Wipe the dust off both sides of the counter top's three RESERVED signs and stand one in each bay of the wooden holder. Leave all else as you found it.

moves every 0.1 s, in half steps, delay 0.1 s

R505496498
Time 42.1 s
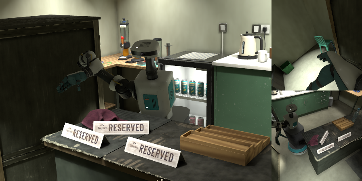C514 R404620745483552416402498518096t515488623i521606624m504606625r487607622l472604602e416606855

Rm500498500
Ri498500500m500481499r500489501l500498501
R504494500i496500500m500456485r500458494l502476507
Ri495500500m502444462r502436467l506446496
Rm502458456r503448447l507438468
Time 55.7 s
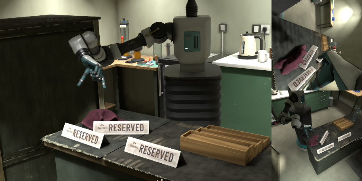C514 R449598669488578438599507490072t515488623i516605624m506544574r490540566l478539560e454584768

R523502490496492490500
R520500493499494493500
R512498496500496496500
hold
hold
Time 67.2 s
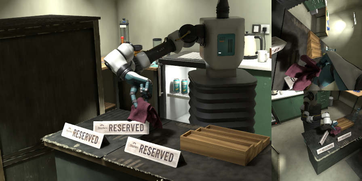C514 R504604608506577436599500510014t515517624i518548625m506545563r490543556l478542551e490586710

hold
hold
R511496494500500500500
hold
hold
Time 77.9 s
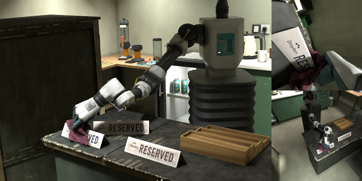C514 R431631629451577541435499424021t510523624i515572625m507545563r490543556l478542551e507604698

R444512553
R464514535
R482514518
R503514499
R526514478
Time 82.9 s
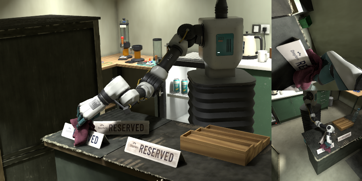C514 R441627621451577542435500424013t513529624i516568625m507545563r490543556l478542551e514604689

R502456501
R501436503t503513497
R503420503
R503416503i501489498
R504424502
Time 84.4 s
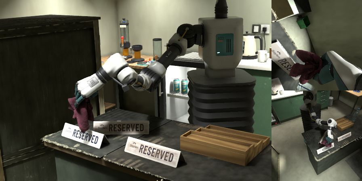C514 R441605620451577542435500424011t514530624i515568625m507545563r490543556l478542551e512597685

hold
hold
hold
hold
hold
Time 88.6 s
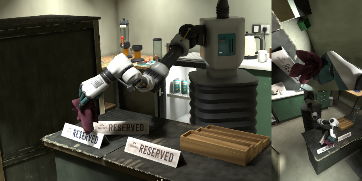C514 R452605609450577540437500422011t514530624i515568625m507545563r490543556l478542551e522597674

B542545530
B543546530
Rt502513497 B541546530
B537541527
B531533523
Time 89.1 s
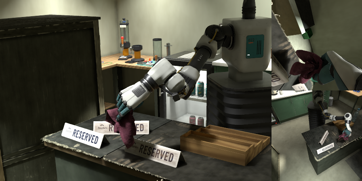C514 R495605569446577534446500416011t515531624i515569625m507545563r490543556l478542551e553597646

B523524517
B512513509
Ri502487497
hold
hold
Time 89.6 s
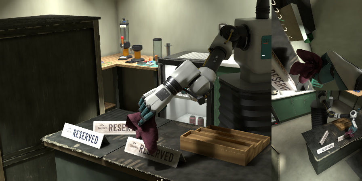C514 R503605563445577533448500414011t516531624i515569625m507545563r490543556l478542551e562597639

R506496500
hold
hold
hold
hold
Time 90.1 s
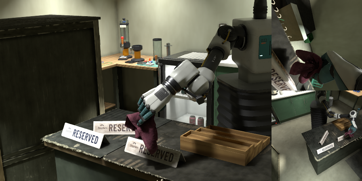C514 R504605563445577533448500414011t516531624i515569625m507545563r490543556l478542551e563597638

hold
hold
hold
hold
R521500522500510500500t501515496i502484496
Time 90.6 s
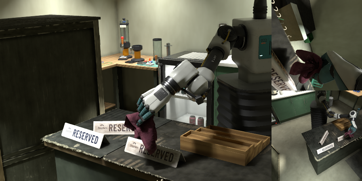C514 R503605563445577533448500415011t516531624i515569625m507545563r490543556l478542551e563597638

R536506543500518500500t501516495
R543514554500522500500
R538516550500520500500i502484496
R525512534500514500500
hold
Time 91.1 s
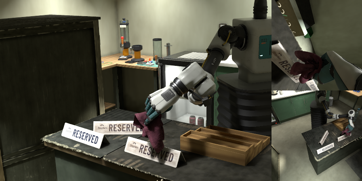C514 R511609574450577541436500423010t514532624i516568625m507545563r490543556l478542551e563603644

hold
hold
R502496501500502500500
hold
hold
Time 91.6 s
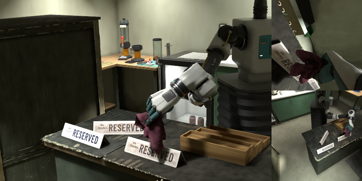C514 R511609573451577541435500424010t514532624i516568625m507545563r490543556l478542551e563603643

hold
hold
hold
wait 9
R503516503
R504536502t502514496i501486496
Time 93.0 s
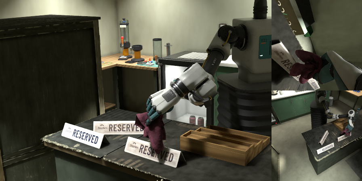C514 R511609573451577541435500424010t514532624i516568625m507545563r490543556l478542551e563604644

R504554502t502513496i501487497
R502554501i501488497
R502554501t502512496
R502548501t502512497
R503536503
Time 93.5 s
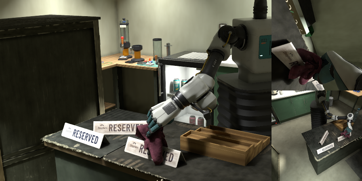C514 R511623573451577542435500424011t514531624i515568625m507545563r490543556l478542551e565608647

R503524503i502489497
R501516503
R501516503t503512497i502489498
R501518503t503508498i501491498m500499502r500499502l500499501
R501522503t502500500i500497500m500499506r500499503l501498505
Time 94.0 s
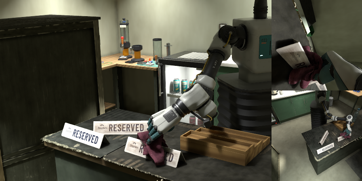C514 R512627573451577541435499424012t512531624i515569625m507545563r490543556l478542551e565609648

R501524503t503495500i500499500m500499510r500498508
R502524501t504493500i501501500m500500510r500499505l500499504
R502520501t505495500m499500508
R503518503t506498500r500500502l500500502
R503516503m499501504
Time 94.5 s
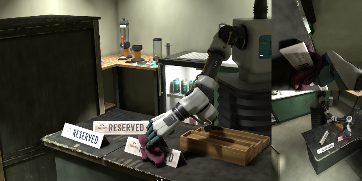C514 R511631573451577541435499424024t511520624i515575626m506543574r490541562l478540556e566610648

R505516504t505505500i501494499m500501501r500499503l501499503
R503516503t504510499i501490498m500500498r500499500l501499500
R503516503t504514498i502485497m500500497r500500497l501500498
Ri502486498m500500497r500500497
Rm500500497r500500497l501501498
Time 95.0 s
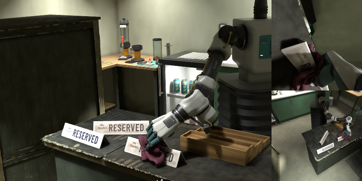C514 R511632573450577541435499424023t511521624i514574625m506544571r490540562l479540556e566610648

Rm500500497r500500497l500500498
Rm500500497l500500498
Rm500500497r500500497l500500498
Rm500500497r500501497l500501498
Rm500500497l500501498
R520512489m500500497l500501498
R550510462r500501499
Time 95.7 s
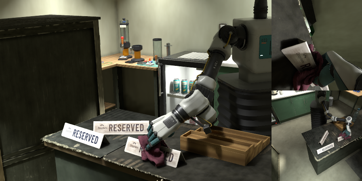C514 R512632573450576541435499424023t510521624i514575625m506544565r490541557l478541552e567610648

R580510438m500501497l500501499
R597510421r499501499
R593510426r499501499
R578508437
R551508460r500501499
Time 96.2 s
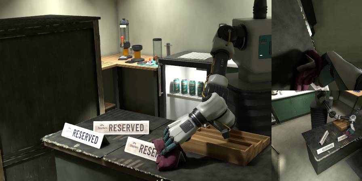C514 R529632558450576541435499424024t509522623i514575625m506546563r490542556l478542551e585604633

R527510483
R500510506
R475510529
R449510550
R426510569
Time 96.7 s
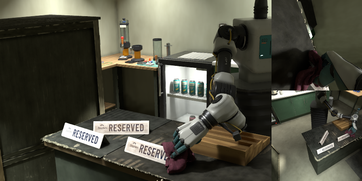C514 R530633556450577541436499423020t512524623i515574625m506545563r490543556l478542551e583606635

R414506583
R410506588
R407508589
R407508589
R412506587
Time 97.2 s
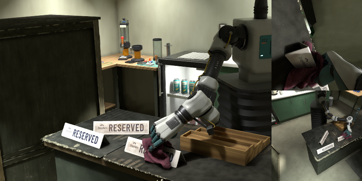C514 R507633576450577540436499423019t513525623i515573625m506546562r490543556l478542551e561610653

R419506581
R432506570
R447506556
R467506538
hold
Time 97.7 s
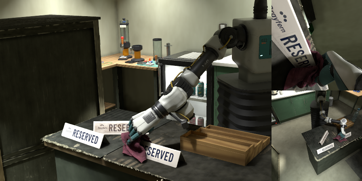C514 R491633590450577540436499423018t513526623i515573625m506546562r490543556l478542551e543604668

R507508503
R531508482t502508499
R557508461
R581508440i502487498
R592508428t504508499
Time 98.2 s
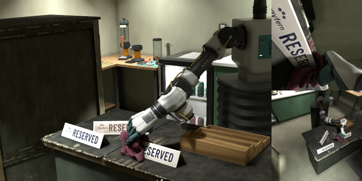C514 R498633584451577541435499424018t512527623i514574625m506546563r490543556l478542551e552609660

R599508422
R602508421t504507499i502488498
R602508421t504506499i502489498
R596508425t504504500i502490499
R592508430i502491499m500499501r500500501
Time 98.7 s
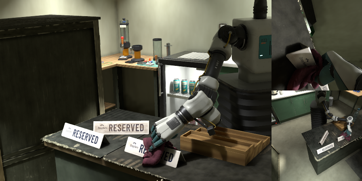C514 R519633566451577541435499424019t512526624i514574625m506546563r490543556l478542551e576609640

R578506441l501499501
R561506456t504504499m500499502r500499502
R531506482t504503499i502492499m500499502l501499502
R491506516t504502499i502493499m500499503r500499502
R457506547t503504500i502491499r500500502l500499502
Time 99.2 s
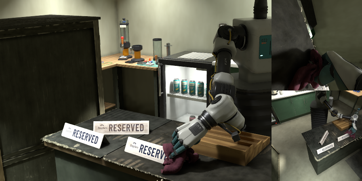C514 R531633556450577541436499424020t513525624i514575625m506544565r490542558l479541553e586604633

R430506571t503509499i502486498r500500501l500500501
R415506582t502510499i502485498m500501499r500501499l500501499
R408506587t502510498r500501498
R407506589m500501498r500501497l500501498
R407508589t502509498
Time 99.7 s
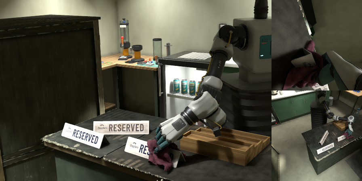C514 R511633572450577540436499423018t513526624i515574625m506545564r490543557l478542552e566611649

R411506585t502507498i501488498l500500499
R418506579t502507499i501489498
R431506569
R447506554t502509499i502487498
R467506538t502510498
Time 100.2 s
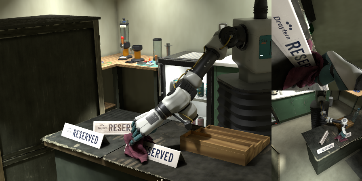C514 R493633587450577541436499423019t513525624i514574625m506545563r490543556l478542551e545605666

hold
R507506503t502509498
R532506481t502508498i502488498
R556508458t502507499
R579506439t503506499i502489498
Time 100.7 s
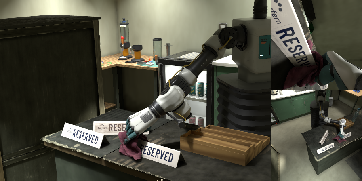C514 R493633588451577541435499424018t512526623i514574625m506545563r490543556l478542551e548607664

R588506433
R585506435
R562506454
R534506480t504508498i503486498
Rt504509498
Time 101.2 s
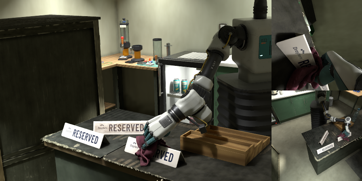C514 R510633574450576541435499424019t512526624i514574625m506545563r490543556l478542551e565611650

hold
R506506502
hold
Ri502486498
Rt503510498i502484497
R506502502t503512498i502483497
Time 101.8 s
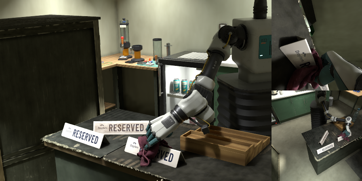C514 R510633574450577541435499424018t513526623i514574625m506545563r490543556l478542551e565611649

R506498502i503483497
R505492504
R505488504t503512497
R505484504
R505482504t502511497i502484496
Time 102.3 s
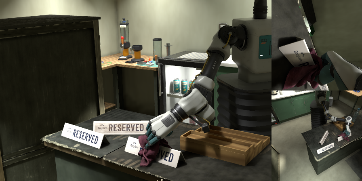C514 R510631574451577541435500424013t514530623i515570625m506545563r490543556l478542551e565610649

R503480503
R503480503t502510498
R503476503
R503472503i501490498
R501454503i501490498
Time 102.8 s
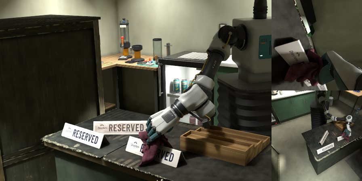C514 R510626574451577542435500424007t515533623i516564624m506545563r490543556l478542551e564609648

R501438503t501508498i501490498
R501420503t501509498i501489498
R501416503i501489497
R502420501t501511497
R504436502i502489497
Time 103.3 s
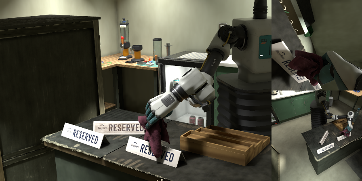C514 R510609574451577541435500424007t515533623i515563624m506545563r490543556l478542551e562603644

R503460503
hold
hold
hold
hold
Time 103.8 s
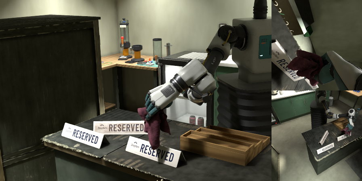C514 R510605574451577541435500424006t515533623i516563625m506545563r490543556l478542551e562602643

hold
hold
hold
hold
hold
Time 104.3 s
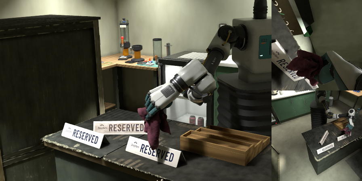C514 R510605574451577541435500424006t515533623i516563625m506545563r490543556l478542551e562602643

hold
hold
hold
hold
hold
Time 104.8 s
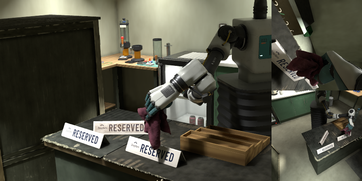C514 R510605574451577541435500424006t515533623i516563625m506545563r490543556l478542551e562602643

hold
hold
hold
hold
hold
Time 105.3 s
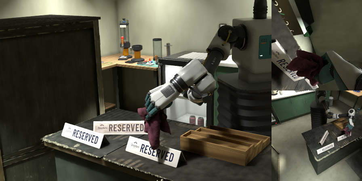C514 R510605574451577541435500424006t515533623i516563625m506545563r490543556l478542551e562602643

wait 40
B498500500
B495498501
B489496503
B483493504
B478492505
B473490506
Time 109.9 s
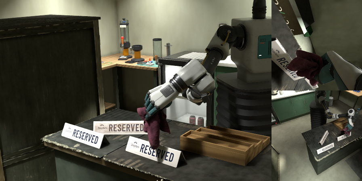C514 R509605577451577541436500423006t515533623i516563625m506545563r490543556l478542551e559602648

B468488507
B463486508
B460484508
Rt501511497 B456483509
B452481510
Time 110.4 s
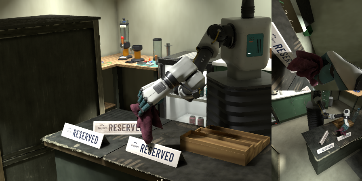C514 R501605591449577540438500421006t515533623i516563625m506545563r490543556l478542551e550602662

B450481511
B447479512
B446479512
B445478512
Ri501488496 B443478512
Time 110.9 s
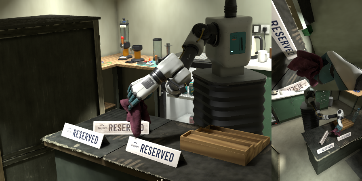C514 R490605610448577537441500419006t515533623i516563625m506545563r490543556l478542551e536602682

B443478513
B443478513
B444478512
B444479512
B447480511
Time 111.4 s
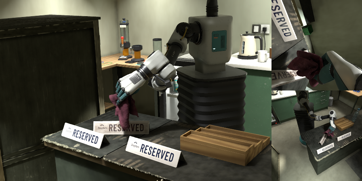C514 R477605629446577535445500416006t515533623i516563625m506545563r490543556l478542551e521602703

B449480511
Ri502489497 B453481510
B456483510
B459485509
B463486508
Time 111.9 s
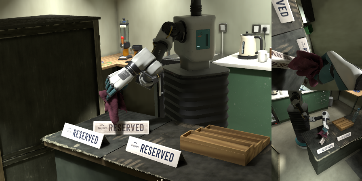C514 R467605643445577533448500415006t516533623i516563625m506545563r490543556l478542551e507602720

B467487507
B472489506
B477491506
B482493504
B487495503
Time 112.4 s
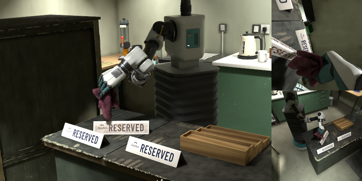C514 R460605653445577532450500413006t516533623i516563625m506545563r490543556l478542551e499602730

B493498501
hold
hold
hold
hold
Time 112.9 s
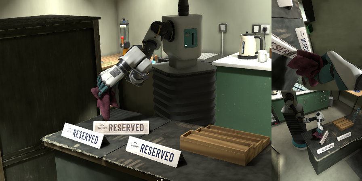C514 R460605654444577532450500413006t516533623i516563625m506545563r490543556l478542551e498602731

hold
hold
hold
hold
hold
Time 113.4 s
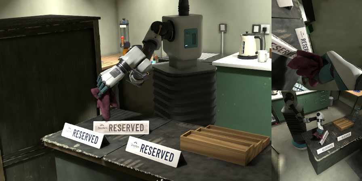C514 R459605654444577532450500413006t516533623i516563625m506545563r490543556l478542551e498602731

hold
R517498490500490500500
R535500478500478500500t501513496i502486495
R553502466500470500500
R562502460500464500500t500513496
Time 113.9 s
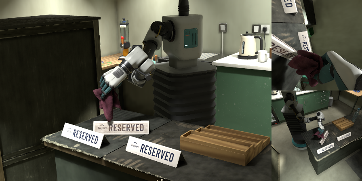C514 R465606649441577525461500408005t517534623i516562625m506545563r490543556l478542551e501603730

R563504457500462500500
R563504457497462501500
R554508464498466499500
R542510472500474500500
R523506486500484500500
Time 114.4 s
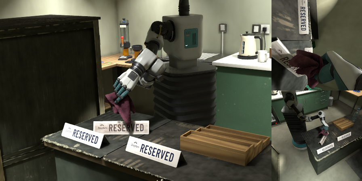C514 R478608639436576508489500401004t518535623i516562624m506545563r490543556l478542551e508605729

hold
hold
hold
hold
hold
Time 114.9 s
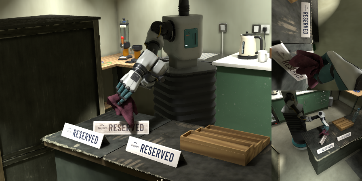C514 R480609638436577506491500400004t518535623i516562624m506545563r490543556l478542551e509606730

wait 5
R501498503
R501516503t499511497i501488496
R501536503t499509498i501489497
R501552503
R502556501t499509498i502490497
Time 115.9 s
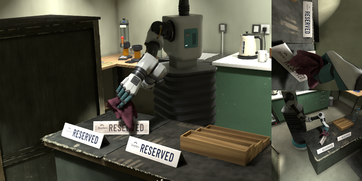C514 R479617638436577506491500400005t517534623i515563625m506545563r490543556l478542551e508608732

R502554501
R504548502
R503536503t499508497
R503524503
R501514503t498505498i500492498m500500502r500499502l501499501
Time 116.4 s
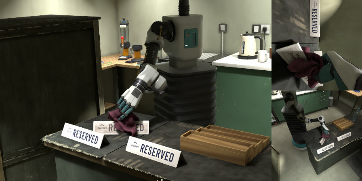C514 R480627637436576505491500400005t517534623i516563625m506545563r490543556l478542551e509611735

R500516504500500500500t498498501i500499500m500498506r500497504l501498505
R498518504t498493501i499503500m500499507r500498508l500499505
R498520504t499490501i500506500m500499506r500499507l500499504
R498518504t500492500m500500506
R498516504t500492500i500504500r500500502l500500502
